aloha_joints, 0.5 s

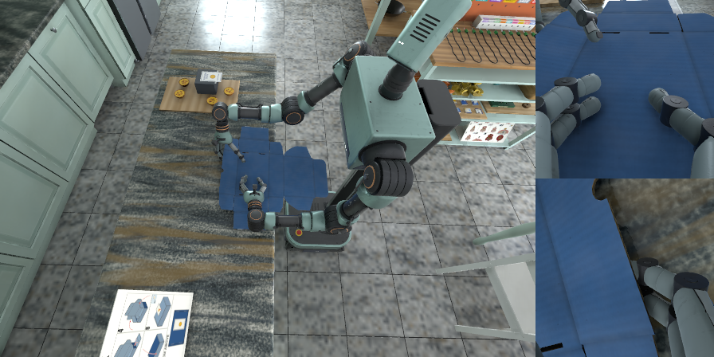R joints 37 -6 58 26 -95 26, 596 -71 902, -4 50 -87, 93 -29 -21, 75, tips 0 -96 132, 12 -2 138, -12 -5 136. L joints 3 4 87 74 -83 -7, 461 44 911, 12 -93 -34, -99 -8 -15, 43, tips 0 30 146, 12 -29 146, -12 -30 147. Torso joints 793. Base. Camera 411 539 1910, -2 -45 -89, -100 -2 3
[0.045, 0.065, 1.517, 1.287, -1.446, -0.123, 0.34, 0.000, 0.030, 0.146, 0.012, -0.029, 0.146, -0.012, -0.030, 0.147, 0.649, -0.098, 1.011, 0.449, -1.666, 0.457, 0.59, 0.000, -0.096, 0.132, 0.012, -0.002, 0.138, -0.012, -0.005, 0.136, 0.793, 0.000, 0.000, 0.000]

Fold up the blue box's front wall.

[0.057, 0.063, 1.439, 1.287, -1.428, -0.181, 0.34, 0.000, 0.030, 0.145, 0.012, -0.029, 0.146, -0.012, -0.029, 0.146, 0.636, -0.099, 1.030, 0.449, -1.670, 0.458, 0.46, 0.000, -0.096, 0.132, 0.012, -0.016, 0.129, -0.012, -0.005, 0.137, 0.793, 0.000, 0.000, 0.000]
